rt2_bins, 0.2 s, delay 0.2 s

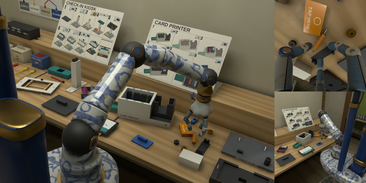R 542 -250 64, -1 -1 -100, 27 -96 1, 44, tips 0 -30 146, 26 15 146, -26 15 147. Base. Camera -497 -477 817, 77 40 -50, 49 -87 7

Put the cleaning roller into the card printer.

0 128 128 126 128 128 128 176 128 128 128 128 128 128 128 128 128 128 128 128
